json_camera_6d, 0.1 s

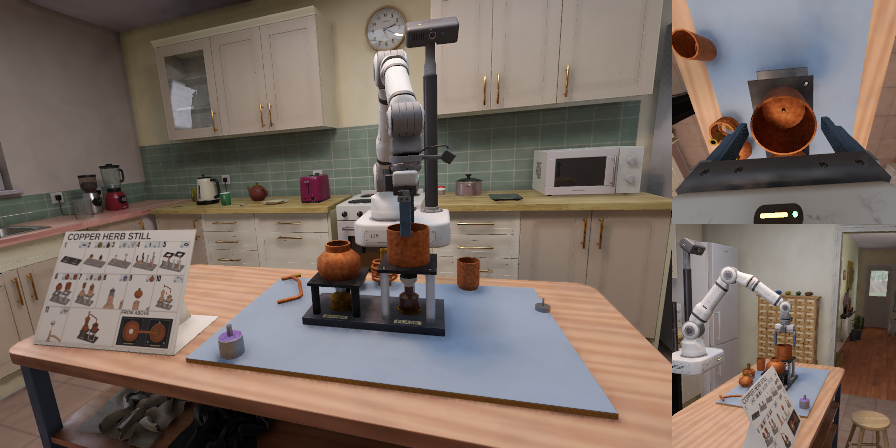R 159 2 756, 7 98 20, -28 21 -94, 105. Base. Camera 402, -7 -98 -20
{"arm": {"position": [0.159, 0.002, 0.756], "rotation": [0.959, -0.008, -0.283, -0.275, 0.213, -0.938], "gripper": 0.105}, "base": [0.000, 0.000, 0.000]}

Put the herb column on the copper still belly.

{"arm": {"position": [0.170, -0.036, 0.759], "rotation": [0.959, -0.008, -0.283, -0.275, 0.212, -0.938], "gripper": 0.105}, "base": [0.000, 0.000, 0.000]}
